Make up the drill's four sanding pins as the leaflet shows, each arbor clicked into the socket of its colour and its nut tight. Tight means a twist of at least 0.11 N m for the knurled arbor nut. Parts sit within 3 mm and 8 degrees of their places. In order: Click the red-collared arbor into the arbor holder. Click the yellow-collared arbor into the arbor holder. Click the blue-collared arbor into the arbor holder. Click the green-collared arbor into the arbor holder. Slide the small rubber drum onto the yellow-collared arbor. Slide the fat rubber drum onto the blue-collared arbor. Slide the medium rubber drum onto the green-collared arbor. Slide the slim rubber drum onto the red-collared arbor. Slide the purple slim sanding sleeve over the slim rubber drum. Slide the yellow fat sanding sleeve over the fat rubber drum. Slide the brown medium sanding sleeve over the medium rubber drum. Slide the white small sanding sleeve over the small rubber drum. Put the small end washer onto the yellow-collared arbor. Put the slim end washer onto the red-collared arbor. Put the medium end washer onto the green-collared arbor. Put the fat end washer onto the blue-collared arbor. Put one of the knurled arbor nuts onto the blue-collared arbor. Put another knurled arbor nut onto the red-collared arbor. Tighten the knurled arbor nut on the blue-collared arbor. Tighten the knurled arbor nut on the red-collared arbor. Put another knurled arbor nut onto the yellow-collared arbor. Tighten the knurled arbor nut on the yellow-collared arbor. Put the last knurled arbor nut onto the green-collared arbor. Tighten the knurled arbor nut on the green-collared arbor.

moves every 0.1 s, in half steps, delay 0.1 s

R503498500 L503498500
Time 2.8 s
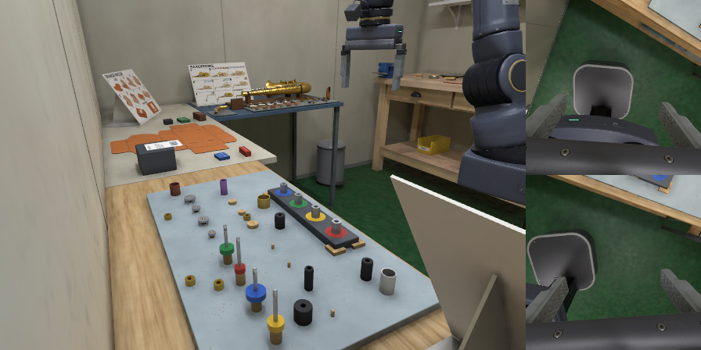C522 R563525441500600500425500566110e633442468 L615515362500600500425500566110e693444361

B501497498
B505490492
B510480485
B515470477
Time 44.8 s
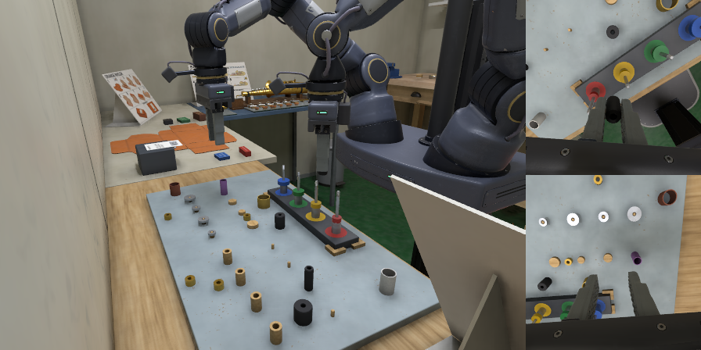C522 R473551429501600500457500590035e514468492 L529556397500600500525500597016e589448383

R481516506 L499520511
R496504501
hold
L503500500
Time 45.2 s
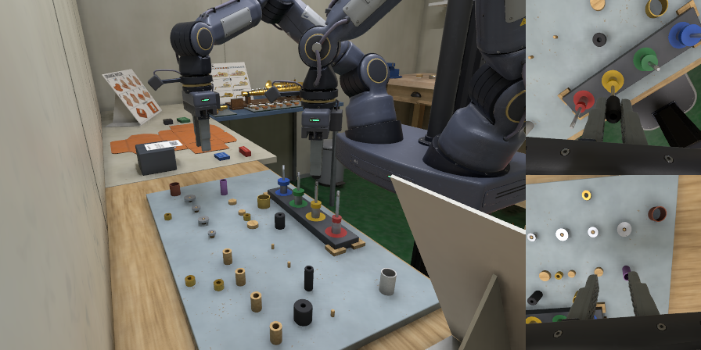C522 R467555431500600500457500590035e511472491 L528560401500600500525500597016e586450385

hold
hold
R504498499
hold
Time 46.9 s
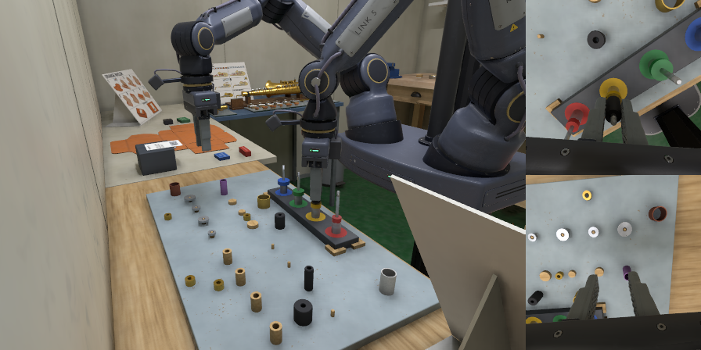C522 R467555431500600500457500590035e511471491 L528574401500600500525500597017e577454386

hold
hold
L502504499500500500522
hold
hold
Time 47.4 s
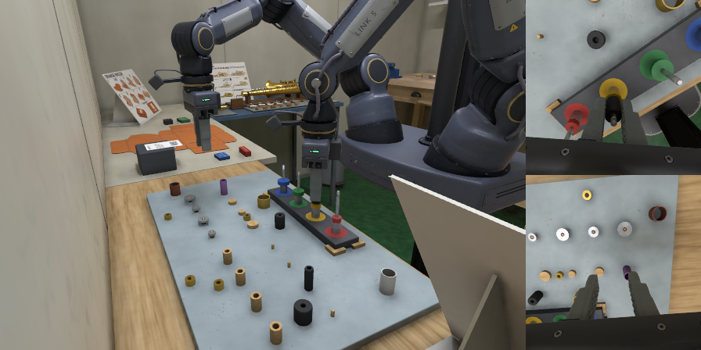C522 R467554431500600500457500590035e511471491 L528574401500600500525500597017e576455386

hold
hold
hold
L503492503
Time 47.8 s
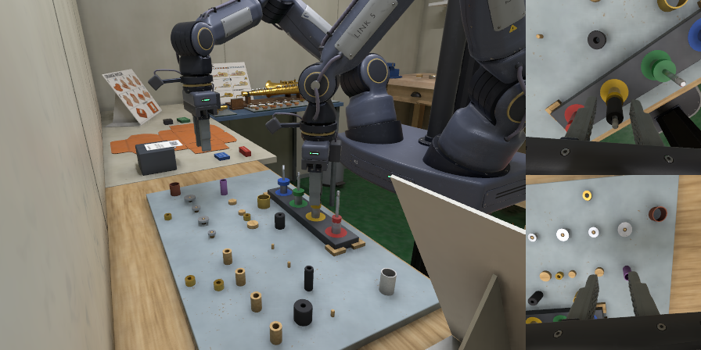C522 R467555431500600500457500590035e511472491 L528575400500600500525500597039e576455386

L501472502500492500500
L501450502500484500500
L502434499498480501500
L502432493500478500500
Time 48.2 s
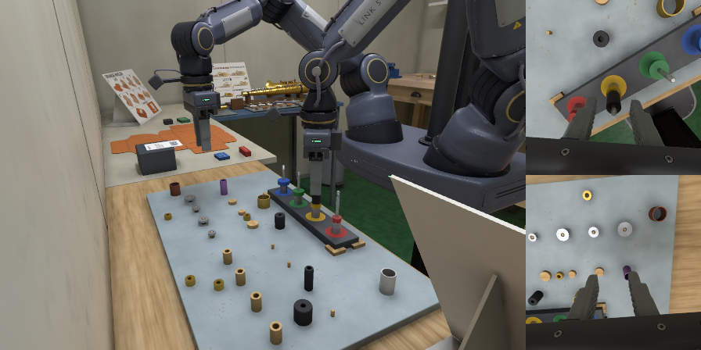C522 R467554431500600500457500590035e511471491 L528567400500600500518500598039e580453386

L495454470500478500500
L488478444500480500500
L485500418500480500500
L480510401500480500500
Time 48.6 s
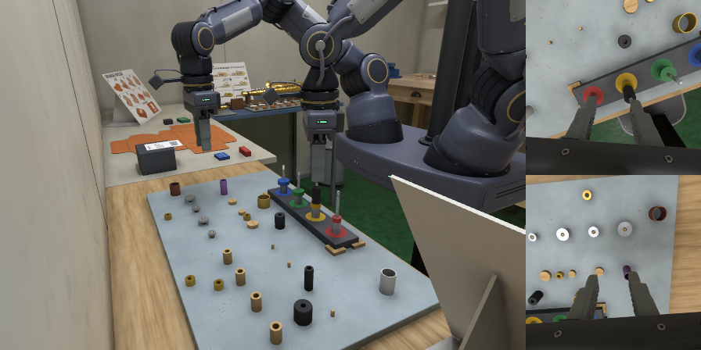C522 R467555431500600500457500590035e511471491 L526559392499600500502500600039e586450384

L479520394500480500500
L478524392500480500500
L478528392500478500500
L478532392500478500500
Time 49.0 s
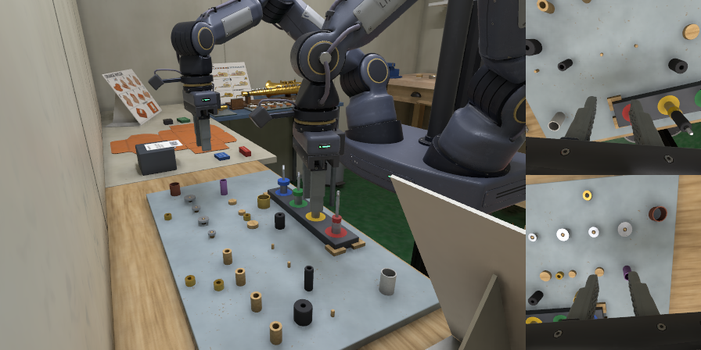C522 R467554431500600500457500590035e511471491 L522564369500600500487500599039e583454377

L478534395498480501500
L479538396498480501500
L482542402498480501500
L484546414498480501500
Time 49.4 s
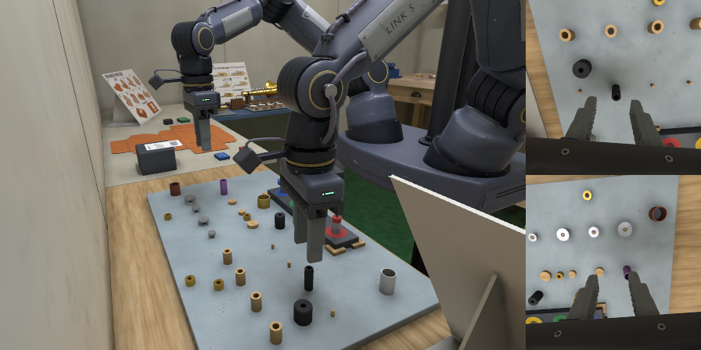C522 R467554431500600500457500590035e511471491 L517572346500600501471500596039e576463368

L487544442498478501500
L494538471500480500500
L499520490500488500500
L502506499
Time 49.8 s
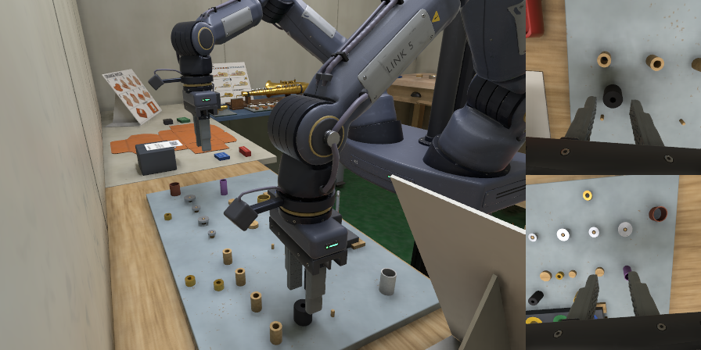C522 R467554431500600500457500590035e512471491 L514581335500600501458500591039e570472362

L501498502498500501500
hold
L501500502
L500514503
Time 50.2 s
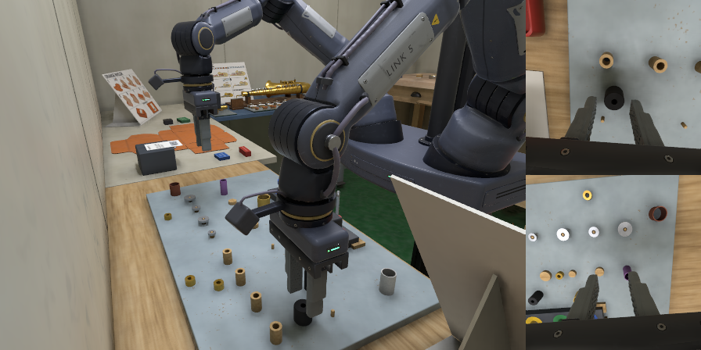C522 R467554431500600500457500590035e512471491 L515581335500600500457500590039e570473362

L500528503
L500526503
L501516502
L501506502
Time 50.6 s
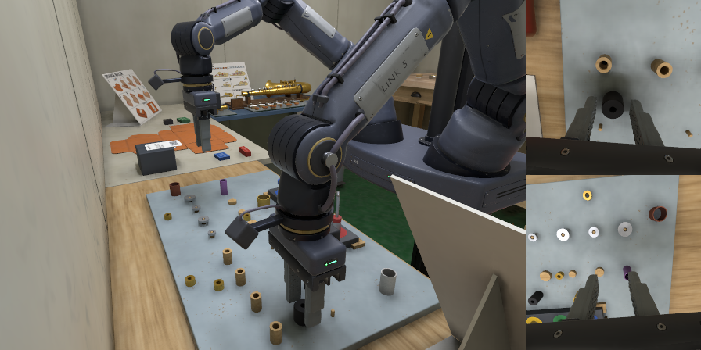C522 R467555431500600500457500590035e511471491 L514586336500600500457500590039e568475361

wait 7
L501498502500500500482
hold
hold
hold
hold
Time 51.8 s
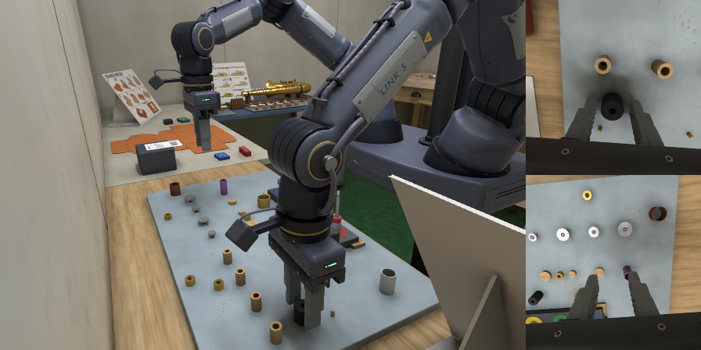C522 R467554431500600500457500590035e511471491 L514587336500600500457500590039e568476361

hold
hold
hold
L501486502500500500496
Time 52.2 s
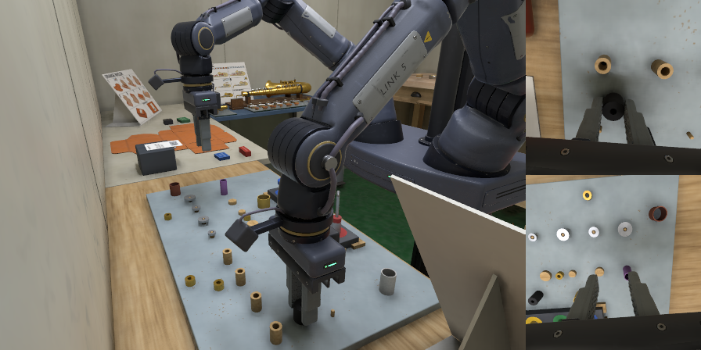C522 R467554431500600500457500590035e511471491 L514586336500600500457500590024e568476361

L503466503
L502450517
L503442543
L502444570
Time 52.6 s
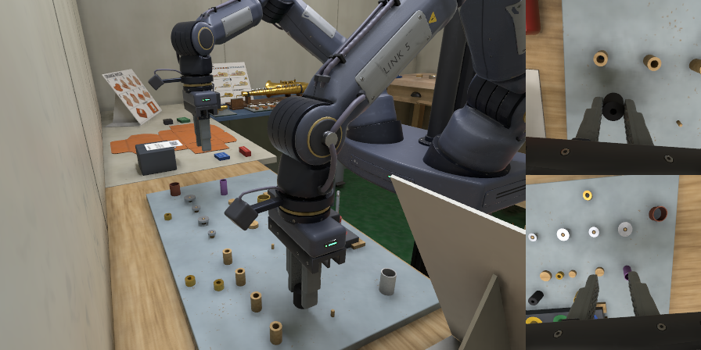C522 R467554431500600500457500590035e512471491 L514579338500600500457500590024e570472363

L501452587
L500458598
L501464602
L501470602
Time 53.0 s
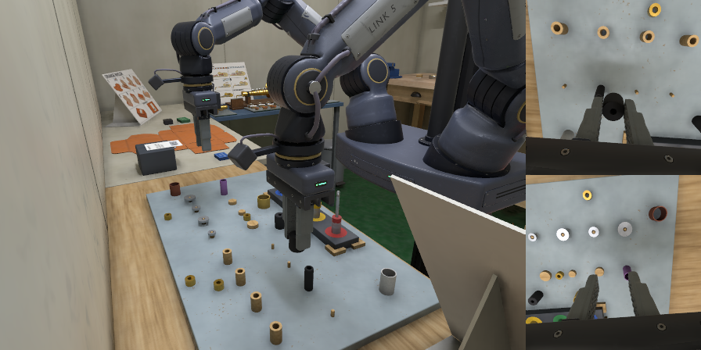C522 R467554431500600500457500590035e511471491 L514569357500600500457500590024e573462372

L501472602500500500500
L502474604
L502476604
L502478607
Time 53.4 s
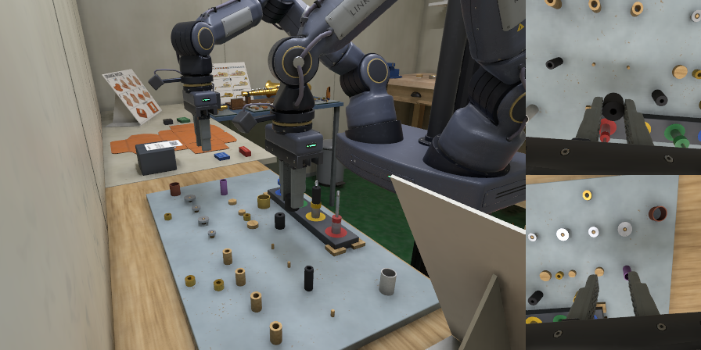C522 R467554431500600500457500590035e511471491 L514564379500600500457500590024e575456382

L501480605
L501484605
L502486607
L502488604
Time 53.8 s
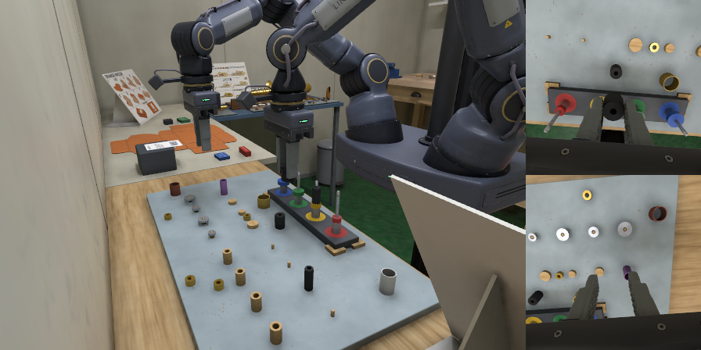C522 R467554431500600500457500590035e511471491 L514560402500600500457500590024e576453393

L501490605
L501496602
L502500594
L502510570
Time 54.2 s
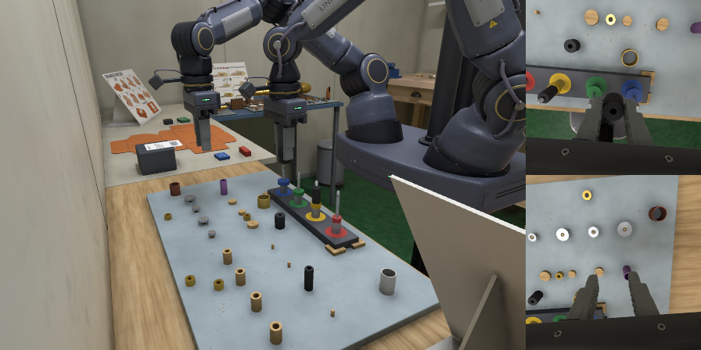C522 R467554431500600500457500590035e511471491 L513559424500600499457500590024e574453404

L504520544
L501520520
L502510506
hold
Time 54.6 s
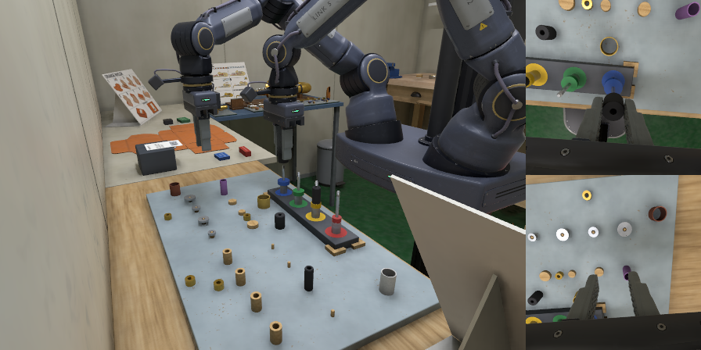C522 R467555431500600500457500590035e511471491 L513562432500600500457500590024e571455410

hold
L502498499
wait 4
L502504496
L502510496
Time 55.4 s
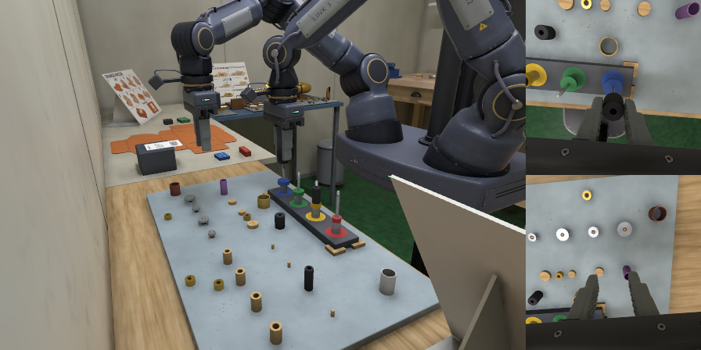C522 R467554431500600500457500590035e511471491 L513562432500600500457500590024e571455410

L502516499
L503518500
L503524500
L502532499
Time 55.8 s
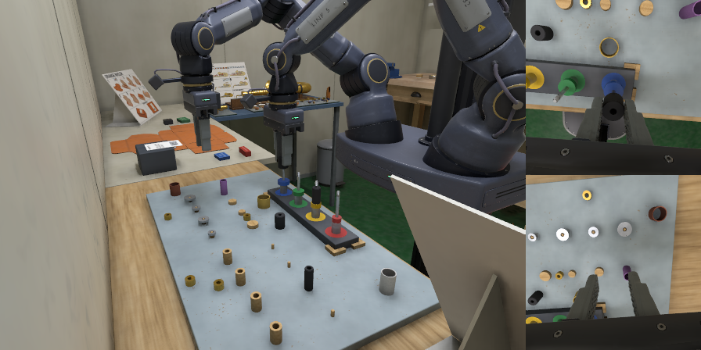C522 R467554431500600500457500590035e511471491 L513566432500600500457500590024e569456410

L502534499
L502530499
L502522499
L502514499
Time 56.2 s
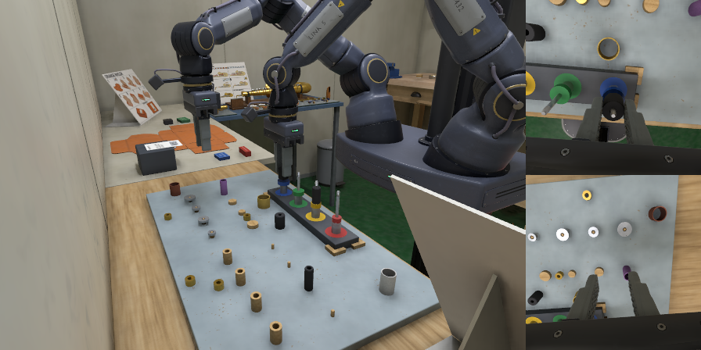C522 R467554431500600500457500590035e511471491 L513573432500600500457500590024e566459412

hold
hold
L503502497500500500514
hold
hold
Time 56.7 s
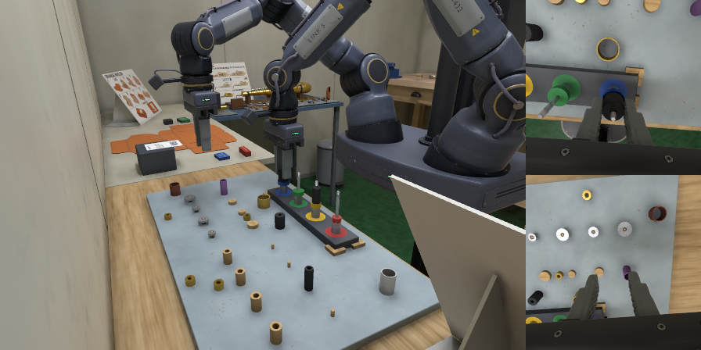C522 R467555431500600500457500590035e511471491 L513574432500600500457500590024e565460412

hold
L503496500
L501476502
L502456499
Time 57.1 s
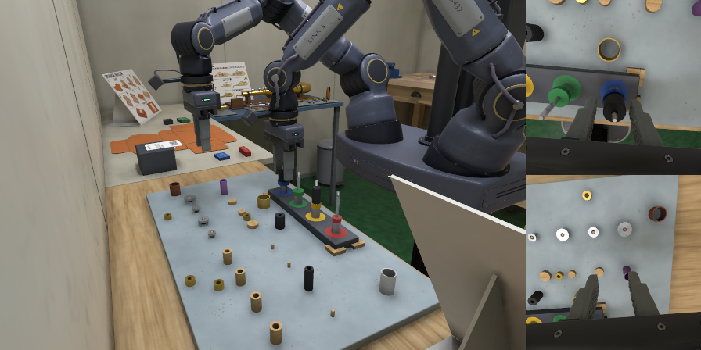C522 R467555431500600500457500590035e511471491 L513574432500600500457500590038e565460412

L503450485
L505456466
L506470439
R503498497 L506482415
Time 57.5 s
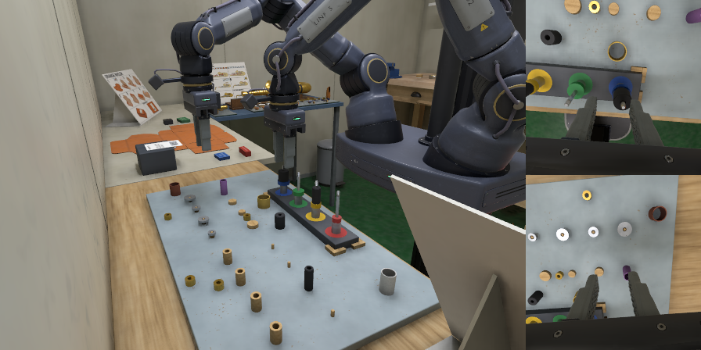C522 R467554431500600500457500590035e511471491 L514564427500600500457500590038e570456408

R515492490 L509490400
R530486479 L509492391
R548496464 L508496390
R563512451 L509500394
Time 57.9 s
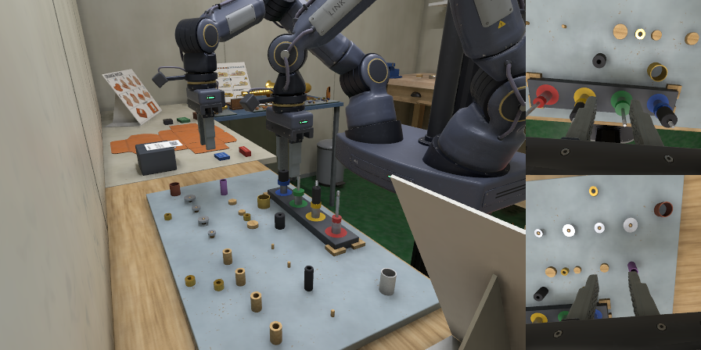C522 R471553428500600500457500590035e513470490 L515562405500600500457500590038e574453397

R574526444e502502469 L508504393
R578532440 L508506393
R578538440 L508510396
R578542440 L508512396
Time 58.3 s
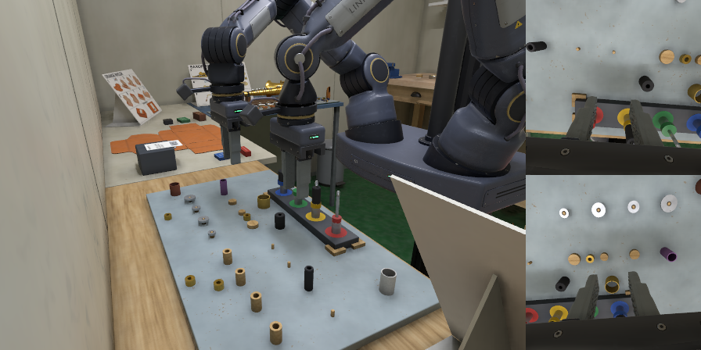C522 R487559416500600500457500590035e514470484 L516564382500600500457500590038e577454386

R577546442 L508518396
R575550443 L508524396
R567552450 L507532407
R558554457 L504540419
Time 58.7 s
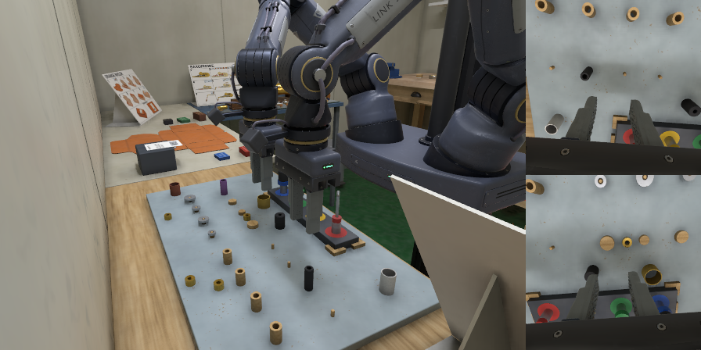C522 R503570403500600500457500590035e516472472 L518568360500600500457500590038e577458375

R537546473 L503542452
R521540487 L503538476
R507522496 L502522496
hold
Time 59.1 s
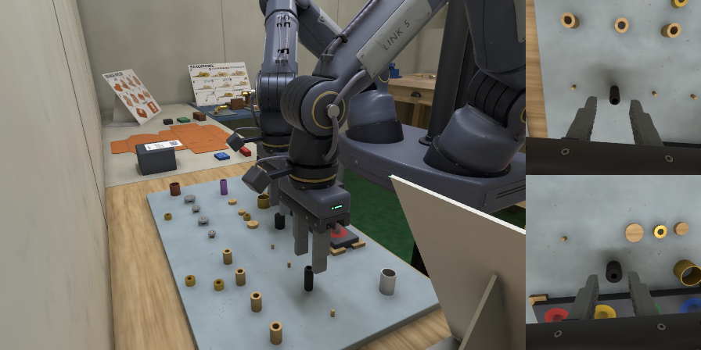C522 R509579398500600500457500590035e517476463 L518577350500600500457500590038e573464369

hold
L501498502
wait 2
R500500503
L501498504
hold
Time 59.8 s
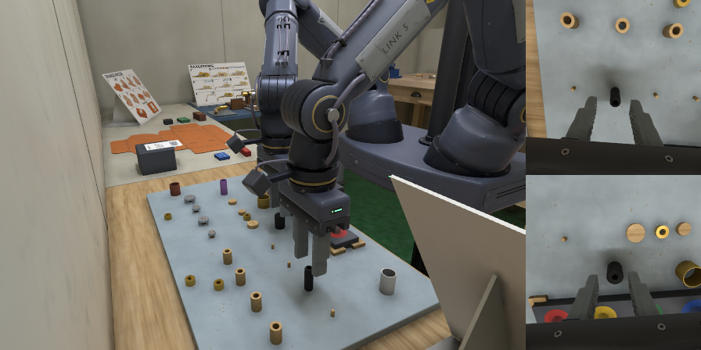C522 R509580398500600500457500590035e517477462 L518577350500600500457500590038e573465369

R501498504
Re494506505
R501498502
R501510502
